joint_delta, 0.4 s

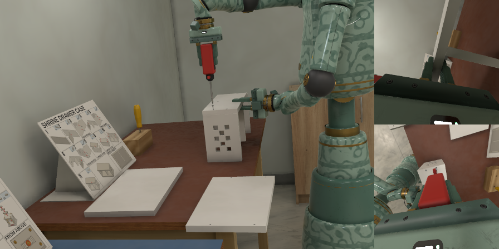R joints 91 -16 -89 48 124 -110 15, 472 120 1175, 0 -1 -100, 100 -7 0, 42. L joints 17 18 -80 89 -62 -68 38, 394 -11 992, 95 -31 1, 0 -2 -100, 17. Torso joints 506. Base. Camera 302 1728 1297, 16 -96 -21, -98 -14 -11

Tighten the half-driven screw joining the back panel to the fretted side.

R492477501462490506482490 L500498500491482497535483 B500500500
